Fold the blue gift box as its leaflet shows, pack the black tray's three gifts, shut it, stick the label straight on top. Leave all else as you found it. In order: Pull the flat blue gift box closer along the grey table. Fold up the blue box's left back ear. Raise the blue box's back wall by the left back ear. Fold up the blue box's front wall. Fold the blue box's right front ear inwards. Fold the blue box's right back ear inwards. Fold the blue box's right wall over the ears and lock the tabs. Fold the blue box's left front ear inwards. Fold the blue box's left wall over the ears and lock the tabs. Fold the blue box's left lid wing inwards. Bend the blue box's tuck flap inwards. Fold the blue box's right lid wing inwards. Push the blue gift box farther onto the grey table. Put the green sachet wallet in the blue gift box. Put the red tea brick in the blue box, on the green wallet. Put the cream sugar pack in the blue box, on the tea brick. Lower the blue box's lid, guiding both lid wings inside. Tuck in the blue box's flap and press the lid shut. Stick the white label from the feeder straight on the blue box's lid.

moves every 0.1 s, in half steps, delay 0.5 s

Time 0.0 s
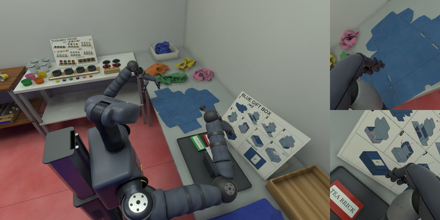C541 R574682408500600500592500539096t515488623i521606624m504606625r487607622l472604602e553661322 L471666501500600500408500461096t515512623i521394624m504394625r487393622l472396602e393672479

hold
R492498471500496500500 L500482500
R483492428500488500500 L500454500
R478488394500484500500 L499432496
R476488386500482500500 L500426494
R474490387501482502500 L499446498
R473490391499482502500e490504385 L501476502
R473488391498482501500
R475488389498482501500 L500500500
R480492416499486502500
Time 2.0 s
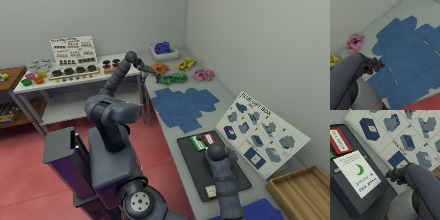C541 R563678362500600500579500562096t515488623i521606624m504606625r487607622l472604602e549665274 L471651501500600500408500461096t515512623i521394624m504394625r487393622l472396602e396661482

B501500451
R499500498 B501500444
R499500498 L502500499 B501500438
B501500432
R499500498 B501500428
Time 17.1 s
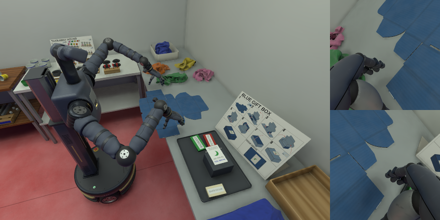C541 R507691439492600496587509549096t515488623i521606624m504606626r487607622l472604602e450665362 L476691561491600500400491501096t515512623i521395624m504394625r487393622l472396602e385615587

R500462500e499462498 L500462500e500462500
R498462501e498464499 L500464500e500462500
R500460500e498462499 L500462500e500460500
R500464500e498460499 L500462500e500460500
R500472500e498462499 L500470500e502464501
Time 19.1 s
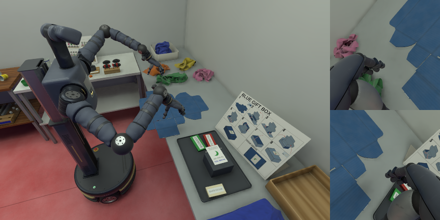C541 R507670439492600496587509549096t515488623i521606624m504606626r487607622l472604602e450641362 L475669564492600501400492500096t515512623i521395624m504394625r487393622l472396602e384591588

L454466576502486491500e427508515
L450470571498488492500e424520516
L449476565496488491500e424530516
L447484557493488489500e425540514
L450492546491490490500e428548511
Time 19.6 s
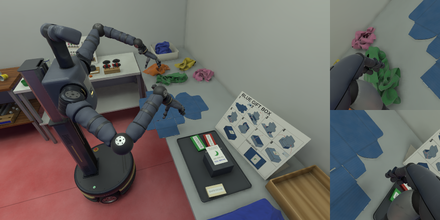C541 R507670439492600496587509549096t515488623i521606624m504606626r487607622l472604602e450641362 L468660581498600502401498489096t515512623i521395624m504394625r487393622l472396602e371590591

L457502534489494490500e440560509
L467508517487498489500e448566507
L478514502484500488500e460578506
Re500500500 L491518488484504486500e472584503
Re500502500 L503526481488508487500e488588501
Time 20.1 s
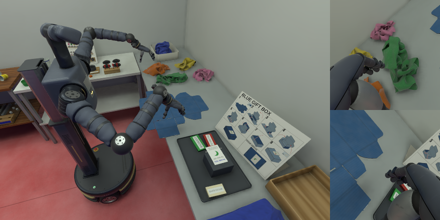C541 R507670439492600496587509549096t515488623i521606624m504606626r487607622l472604602e450641362 L455654598508600499403507478096t515512623i521395624m504394625r487393622l472396602e350596595

L516534475493512487500e502590499
L528542472495516489500e518590497
L539548469499520490500e536588495
L551548460506524490500e547584492
L560542447508524492500e559574489
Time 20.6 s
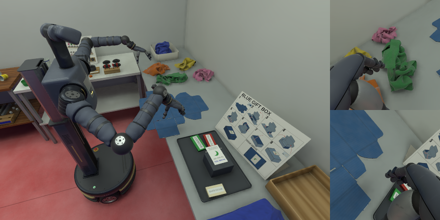C541 R507670439492600496587509549096t515488623i521606624m504606626r487607622l472604602e450641362 L450657599520597486404516477096t515512623i521395624m504394625r487393622l472396602e337616597

L566532435510526491500e565562487
L568522428511528489500e569550486
L565514425511528489500e568540484
L563506425514526490500e568528484
L557500427514524490500e564522483
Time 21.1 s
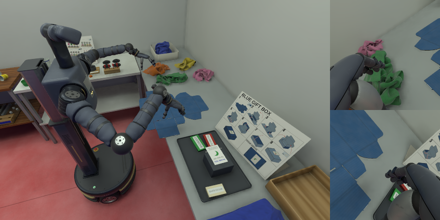C541 R507670439492600495587509549096t515488623i521606624m504606626r487607622l472604602e450641362 L460668590526595481403525494096t515512623i521395624m504394625r487393622l472396602e344640596

L550496431512522491500e558514485
L542492439512520491500e550508487
L532490450511516493500e543502489
L523492461509512496500e532502489
L516494473505508497500e521502492
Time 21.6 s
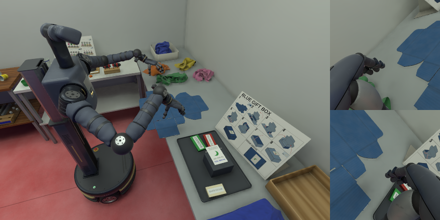C541 R507670439492600495587509549096t515488623i521606624m504606626r487607622l472604602e450641362 L478673570529594485408532521096t515512623i521395624m504394625r487393622l472396602e363652592

L509498485503504497500e512500497
L505498495501502498500
hold
hold
hold
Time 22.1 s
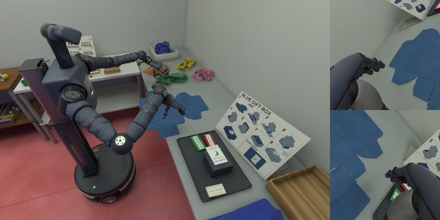C541 R507670439492600495587509549096t515488623i521606624m504606626r487607622l472604602e450641362 L487671557533594490414534538096t515512623i521395624m504394625r487393622l472396602e376654589

R478522533501502498500 L504512499498506492500t500496501i500505501m500505500r500505500l500503502
R458542569 L512522497498514486500t500489501i500512501m500512500r500512500l500509505
R448554586501500498500 L514528496497518482500t500489501i500511500m500512500r500512500
R450550586503500495500 L516526498497518482500t500494500i500507499m500510500r500505500l501508504
R448552584503502495500 L515526494497516482500t500495500i500501499r500504500l501503501
R449550582 L514524492497516480500t500495500i500501500m500501500r500503500l500502501
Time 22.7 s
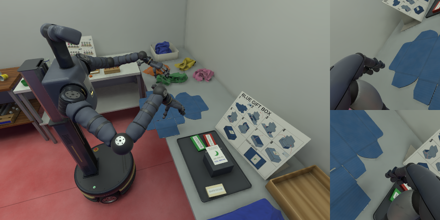C541 R507670439492600496587509549096t515488623i521606624m504606626r487607622l472604602e450641362 L488671556534594490415535540096t515512623i521395624m504394625r487393622l472396602e377654588

R450552584501500496500e509536560 L513526494497516480500t500488501i500505501m500502500
R450552584503500495500e506536563 L514528496497518482500t500499500i500501500m500501500
R450550584e503538565 L515528496497518482500i500499500
R449552582503502497500e499540568 L515528494497516482500
R450552584503502495500 L515526494499516482500m500499500
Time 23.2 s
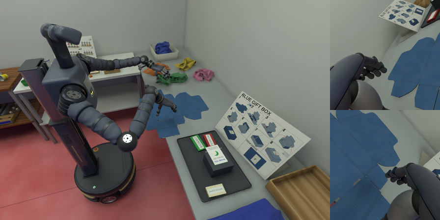C541 R495683460496600498587505548096t515488623i521606624m504606626r487607622l472604602e453651373 L492677554545587482428548550077t515501624i521408625m504408625r488405622l473407608e377661585

R452552579 L515526494500516484500
R467550554 L513526494498516484500
R482548527501500498500 L513528494498514486500
R492534508503500489500 L511532493499510490500
R492518500505500480500 L509532494500506492500
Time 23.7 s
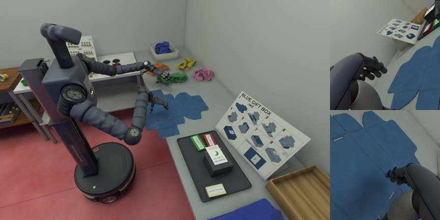C541 R481696482499600499588501548096t515488623i521606624m504606626r487607622l472604602e454661390 L497684553556578472446560559073t515497624i521409626m504409625r488408622l472407608e380670577

R493504498508500475500 L507532494501504496500
R493504496509500473500 L505534495
R493506496509500471500 L505536495500500500500
R493506498507500473500e489512489 L504536493
R496504499504500484500 L509520481
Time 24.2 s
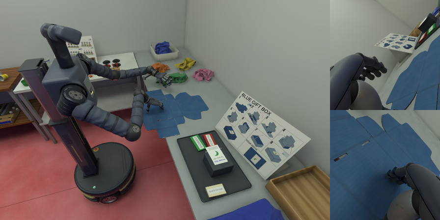C541 R474709494503600501588497547096t515488623i521606624m504606626r487607622l472604602e451669401 L500691551562569463463567564074t515497624i521409626m504408625r488408622l472407608e387675569

L517504471
L521496463
Rt501500500 L520496466
L513498480
L504498493
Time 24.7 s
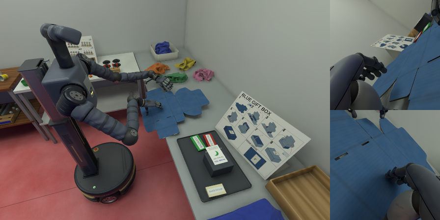C541 R473710494527596508584472546096t515488623i521606624m504606626r487607622l472604602e447673398 L502700549563568462465568564074t515497624i521409626m504408625r488408622l472407608e391677564

R500500500
hold
hold
Rt501501501
hold
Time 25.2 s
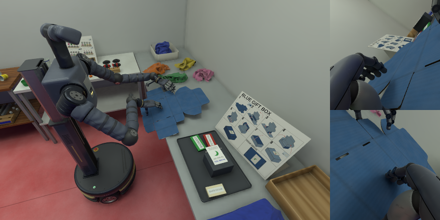C541 R473710494529595508584470546096t515487623i521606624m504606626r487607622l472604602e447673398 L506701541563568462465568564074t515498624i521409626m504408625r488408622l472407608e394678561

hold
R502500501497500511500 L501504498504506514500
R506498500493500522500t501501501 L503506495507512527500
R509496502491500529500 L505500495507512535500
R509498504490500532500t500501500 L504496493510510539500i500503500m500504500r500504500l501504501e538448519
